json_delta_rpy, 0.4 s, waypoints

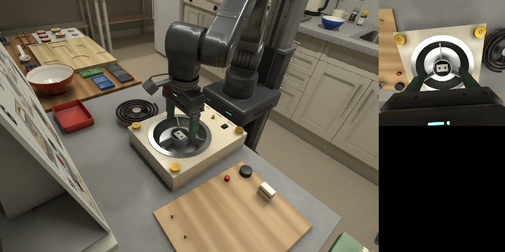R 537 160 953, 0 0 -100, -2 -100 0, 84. Base. Camera 841 507 1345, -53 -55 -65, -76 65 8

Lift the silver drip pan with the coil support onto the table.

{"arm": {"position": {"x": 0.4, "y": -1.0, "z": -33.0}}, "base": {"forward": -0.1, "left": 0.1, "turn_left": 0.0}}
